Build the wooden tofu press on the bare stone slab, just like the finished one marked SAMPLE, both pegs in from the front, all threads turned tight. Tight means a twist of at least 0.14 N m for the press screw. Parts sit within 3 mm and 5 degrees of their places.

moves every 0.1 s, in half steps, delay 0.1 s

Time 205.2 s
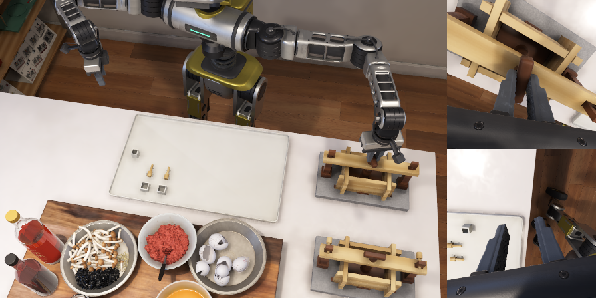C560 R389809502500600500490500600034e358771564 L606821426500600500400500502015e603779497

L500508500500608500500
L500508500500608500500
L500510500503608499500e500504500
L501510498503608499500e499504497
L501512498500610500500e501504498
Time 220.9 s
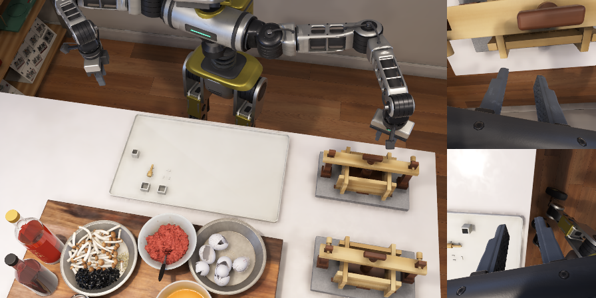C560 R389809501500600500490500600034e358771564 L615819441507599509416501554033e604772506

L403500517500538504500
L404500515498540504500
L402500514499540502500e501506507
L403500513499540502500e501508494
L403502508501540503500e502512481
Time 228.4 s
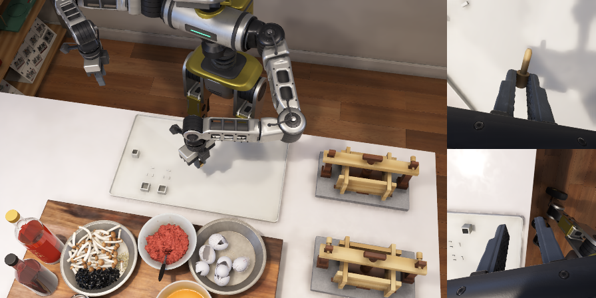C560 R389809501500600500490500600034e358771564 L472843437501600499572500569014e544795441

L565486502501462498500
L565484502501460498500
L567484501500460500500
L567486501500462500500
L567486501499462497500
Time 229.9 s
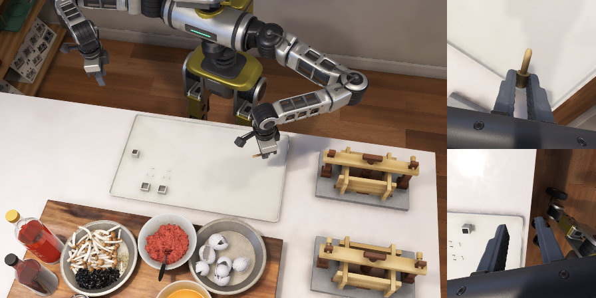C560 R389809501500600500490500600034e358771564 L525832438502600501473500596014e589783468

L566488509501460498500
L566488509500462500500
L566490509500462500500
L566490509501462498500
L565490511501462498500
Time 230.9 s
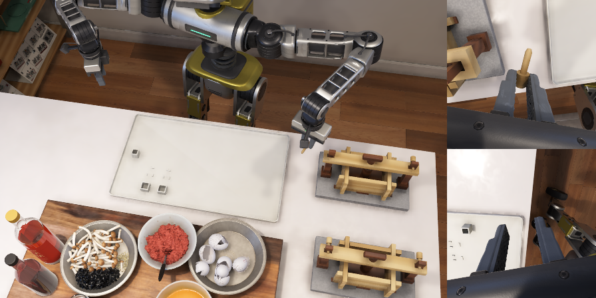C560 R389809501500600500490500600034e358771564 L560826443502600503416500554014e603774499

L566488509501462498500
L562492507500462500500
L548498501500470500500
L532504492501480498500
L515504491
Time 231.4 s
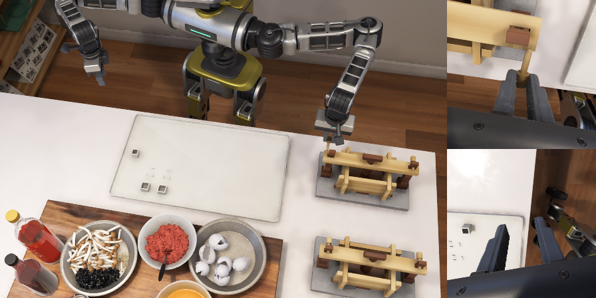C560 R389809502500600500490500600034e358771564 L576824445500600504403500523014e604772509

hold
hold
hold
L499498497504500500509
L498496495510500498500
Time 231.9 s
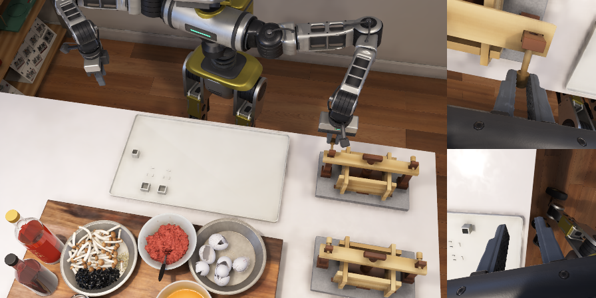C560 R389809501500600500490500600034e358771564 L578824444501600504402500519014e604771509

L498498490512500497500
L497500486510500498509
L496500483504500500509
L496500483
L498502484498500499509
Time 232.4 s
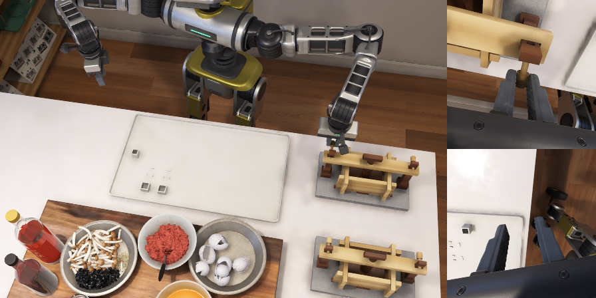C560 R389809501500600500490500600034e358771564 L578824441503599512402500519015e604772501

L497502486
L498502490
hold
hold
hold
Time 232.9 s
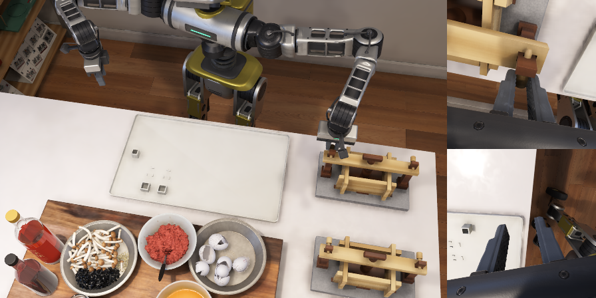C560 R389809501500600500490500600034e358771564 L577824438503599511402501519015e603773498

hold
hold
L500502500
L500502500502500501515
hold
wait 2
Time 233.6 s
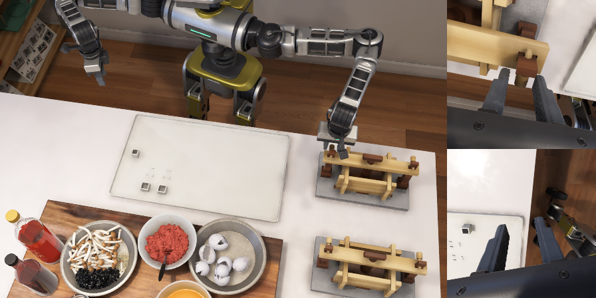C560 R389809501500600500490500600034e358771564 L577824438503599512402500519030e603773498

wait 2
L498482521500502500500
L488468538500506500540
L451472533498514499540
L414486513500522500529e494514463
L396494494503528499500e486524426
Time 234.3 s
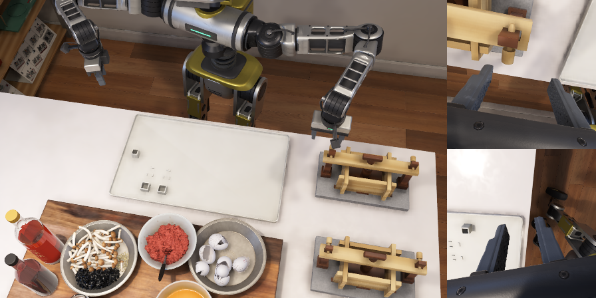C560 R389809502500600500490500600034e358771564 L570819444504599511404501527080e604772501

L396498479500530500500e476528409
L399500467500530500500
L401500457500530500500
L403500452502528501500
L409500454499526502500
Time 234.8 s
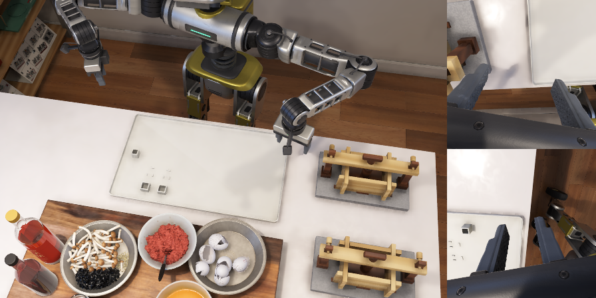C560 R389809501500600500490500600034e358771564 L543819436508599510414501552080e596779477

L424500463499522502500
L446500474500518500500
L471500485
hold
hold
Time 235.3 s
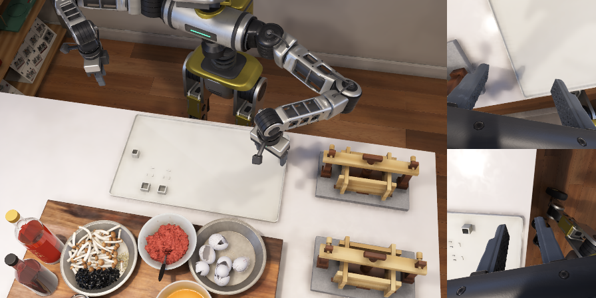C560 R389809501500600500490500600034e358771564 L528819429509599509423501564080e583785460

hold
hold
hold
hold
hold
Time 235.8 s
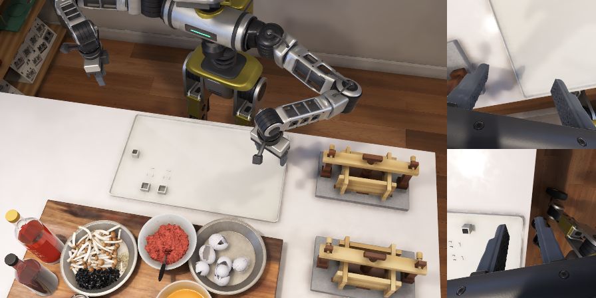C560 R389809501500600500490500600034e358771564 L528819429509599509423501564080e583785460

hold
hold
hold
hold
hold
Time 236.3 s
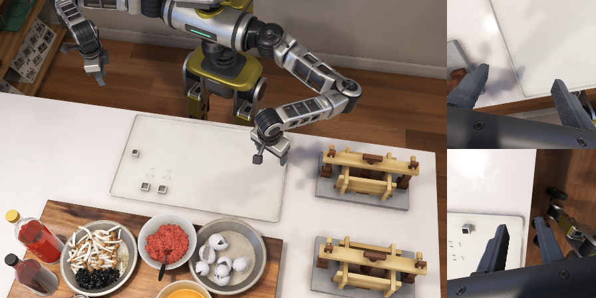C560 R389809501500600500490500600034e358771564 L528819429509599509423501564080e583785460

done
